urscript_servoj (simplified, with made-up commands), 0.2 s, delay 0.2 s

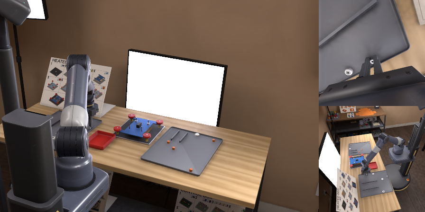R joints -26 62 61 0 57 -48, 572 256 19, -1 0 -100, 96 -27 -1, 12. Torso joints 499. Base. Camera -966 -744 976, 85 33 -42, 37 -93 3
servoj([-0.4611, 1.0809, 1.0691, 0.0055, 0.9952, -0.8376])
rq_move(228)
set_torso([0.499])
set_base([0.000, 0.000, 0.0000])

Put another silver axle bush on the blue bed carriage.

servoj([-0.4618, 1.0699, 1.0689, 0.0055, 1.0064, -0.8369])
rq_move(255)
set_base([0.000, 0.000, 0.0001])
